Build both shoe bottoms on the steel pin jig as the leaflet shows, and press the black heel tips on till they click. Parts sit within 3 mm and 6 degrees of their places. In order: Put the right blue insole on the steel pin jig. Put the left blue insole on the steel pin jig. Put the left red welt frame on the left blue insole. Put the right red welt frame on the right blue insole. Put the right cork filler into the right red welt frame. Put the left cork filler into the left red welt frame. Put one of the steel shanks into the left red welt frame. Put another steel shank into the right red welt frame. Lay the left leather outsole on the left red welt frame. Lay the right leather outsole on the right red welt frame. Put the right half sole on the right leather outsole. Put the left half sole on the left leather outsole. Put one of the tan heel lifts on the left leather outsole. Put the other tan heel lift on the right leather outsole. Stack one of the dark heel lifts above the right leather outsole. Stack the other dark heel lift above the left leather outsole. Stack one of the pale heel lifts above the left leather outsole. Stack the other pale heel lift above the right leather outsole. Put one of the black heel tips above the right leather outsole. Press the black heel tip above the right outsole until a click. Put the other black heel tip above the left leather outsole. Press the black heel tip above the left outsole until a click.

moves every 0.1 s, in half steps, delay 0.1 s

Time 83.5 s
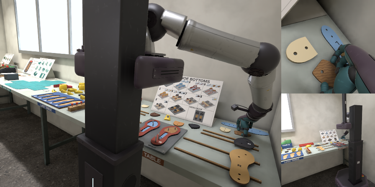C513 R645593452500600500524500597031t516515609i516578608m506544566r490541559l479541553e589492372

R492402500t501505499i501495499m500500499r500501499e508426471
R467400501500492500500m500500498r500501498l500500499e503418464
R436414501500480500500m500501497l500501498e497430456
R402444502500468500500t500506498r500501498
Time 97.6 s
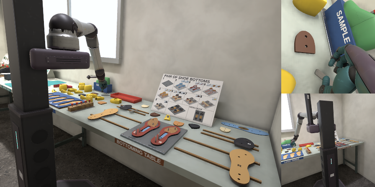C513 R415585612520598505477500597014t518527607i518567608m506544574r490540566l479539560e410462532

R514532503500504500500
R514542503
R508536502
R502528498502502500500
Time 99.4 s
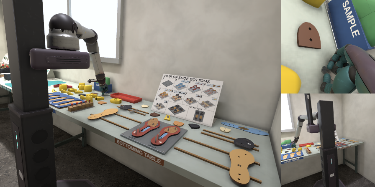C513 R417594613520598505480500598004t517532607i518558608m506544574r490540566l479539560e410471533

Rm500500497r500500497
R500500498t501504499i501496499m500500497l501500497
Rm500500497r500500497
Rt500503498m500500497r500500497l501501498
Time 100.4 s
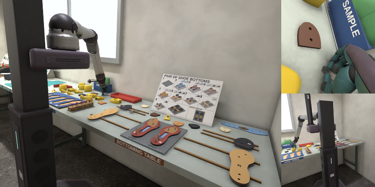C513 R417594613520598504480500598004t518533606i518559608m506544565r490541559l478541553e411471533

Rm500501499r500501499l500501499
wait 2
R500482498
R500462498
R500426498
R501400494t500501499i501497499m500500501l501499501
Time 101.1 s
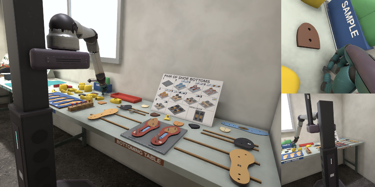C513 R417591613520598504480500598004t518533606i518559608m506545564r490542558l478541552e410466533

R510384482500502500500m500499502r499500501
R520390461500506500500m500499503r500500502l501499502
R537422430500522500500
R550458406500540500500t500502499i500498499r500500501l500500501
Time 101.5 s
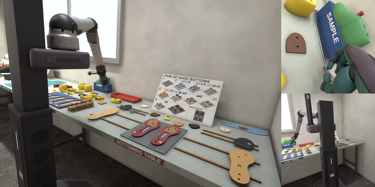C513 R419573609520598504482499598002t518534606i519556607m506544567r490542559l479540554e409447529

R562484390500550500500t500502499i500498499
R569492386502552498500t500504501i500496501m500500507r500499506l500499505
R572496382502550498500t500504501
R572496380502550498500t500504501i500497501r500499505e431498488
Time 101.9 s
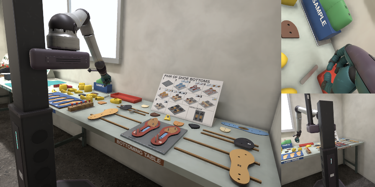C513 R429569591521598499509499600000t518537606i519553607m507543571r490541563l479540557e395441527

R570498382502550498500t500503500i500498500
R560498396502542498500t500504500
R539500432500526498500t500504500
Rt500501499i501498498
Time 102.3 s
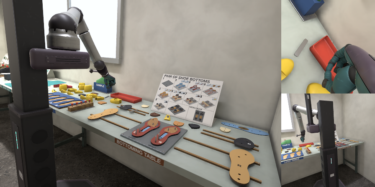C513 R441569572520598495536497593000t518540607i519552608m507544574r490540566l479539559e388441525

Rt500501498i501496498m500500498r500500498l500500498
Rt500501498m500500497r500500497
Rr500500498
R497498505500486502500t500501500i500500499r500500499
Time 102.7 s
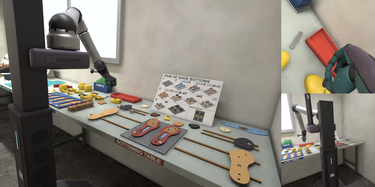C513 R442569570520598495539497592000t517540606i520551608m507544572r490540564l478539558e387441525

R492498521497464505500t500495500i499507500m500500501r500500501l501500501
R486498538496442507500t500490501i498514500m500500502r500500502
R484500550494424509500t500488500i498514500l500500502
R481498551496422511500t500491501m500500502r500500502
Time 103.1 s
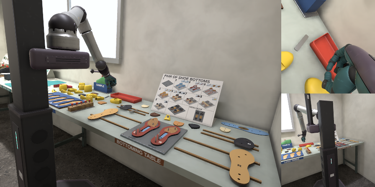C513 R440570574519598497517500599004t517533606i518560608m507544573r490540565l479539558e404437526

R484496546496428509500t500496500l500500501
R486494540498438510500e672504466
R485496532496446509500
R487500522496458507500
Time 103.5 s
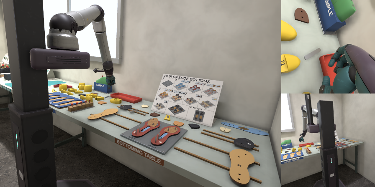C513 R436570582514599500475503597013t517527607i517567608m507544574r490540566l479539560e434437521

R499494522501470504500e673554434
R504496521502478500500e660574429
R504492519502480502500e649588423
R497492514499478504500e619594431
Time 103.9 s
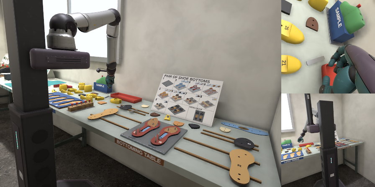C513 R436570586513599501458504591013t517527606i517567608m507544574r490540566l479539560e461447511

R494492511499476506500e590592441
R493494513499476504500
R495496513499476504500
R491498525499462506500
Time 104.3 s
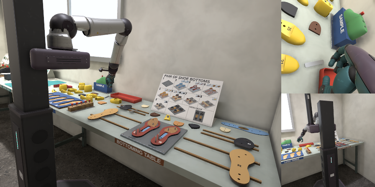C513 R435569589510599502446504584013t517527606i517567608m507544574r490540566l479539560e473462502

R486498538496442507500
R484500548494424509500
R484502550494414511500
R482518545496420511500
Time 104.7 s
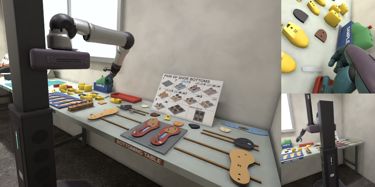C513 R433569596506600502420504560013t517527606i517567608m507544574r490540566l479539560e471484504

R482540539496436509500
R486562528497458505500
R491580514500478502500
R499576504500492500500
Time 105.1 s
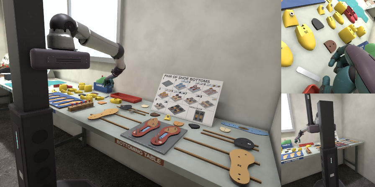C513 R430577603500600500404500528013t517527606i517567608m507544574r490540566l479539560e452496516

R502552498
R503522496
hold
hold
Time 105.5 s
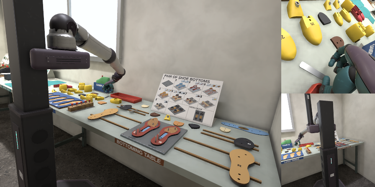C513 R430585603500600500404500527013t517527606i517567608m507544574r490540566l479539560e446501519

hold
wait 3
R498496498
R496496497
hold
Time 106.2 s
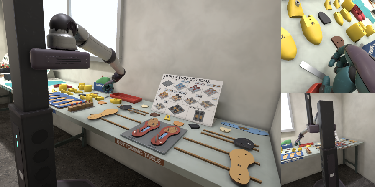C513 R430585603500600500404500527013t517527606i517567608m507544574r490540566l479539560e446500519

hold
hold
R497500483
R494502468
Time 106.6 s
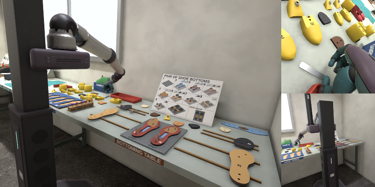C513 R429585603500600500404500527013t517527606i517567608m507544574r490540566l479539560e447500518

R493502456
R491504455
R492514468
R495524483
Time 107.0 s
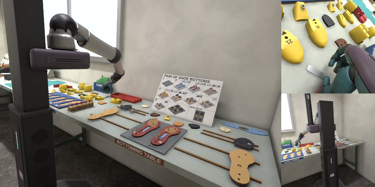C513 R428586597500600500404500527013t517527606i517567608m507544574r490540566l479539560e457499512

R499532494
R498534498
R498530498
R500520498
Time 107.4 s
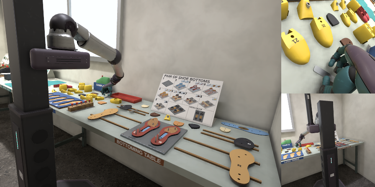C513 R428592596500600500404500527013t517527606i517567608m507544574r490540566l479539560e454503513

R501512496
hold
hold
hold
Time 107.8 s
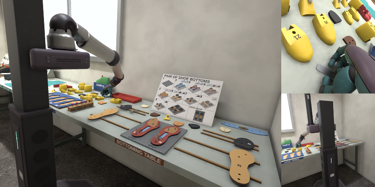C513 R428594596500600500404500527013t517527606i517567608m507544574r490540566l479539560e453504513

Rt500505500i500495500
hold
Ri501495500
Rt500502500i501495500
Ri501495500
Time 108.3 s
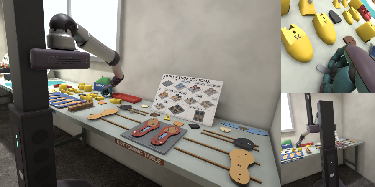C513 R428594596500600500404500527006t517532607i518562608m507544574r490540566l479539560e453504513

Rt500498500i500495500
Rt500496500i500497500
Rt500501499i500499499r500500499l500500499
Rt501504498i501498498m500500497r500500497l500500497
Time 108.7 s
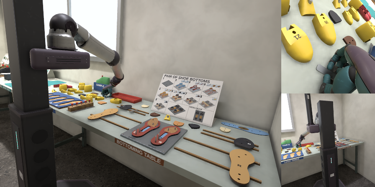C513 R428594596500600500404500527006t517530607i518557608m507544574r490540566l479539560e453504513

Rt501506498i501497498l501500497
Rm500500497r500500497
Rm500500497r500500497l501501498
Rm500500497l500500498
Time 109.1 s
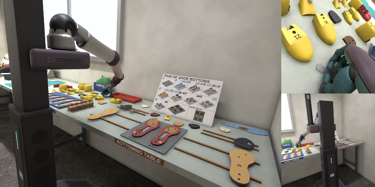C513 R428594596500600500404500527004t518533606i519558608m507544571r490540563l479539557e453504513

Rm500500497r500500497l500500498
Rm500500497r500500497l500500498
hold
Rt499502498m500500497r499501498l500501498
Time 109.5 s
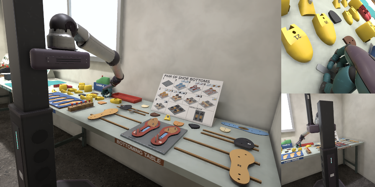C513 R428594596500600500404500527004t518533607i519558608m507544567r491540559l479540554e453504513

hold
hold
Rm500501499r500502499
hold
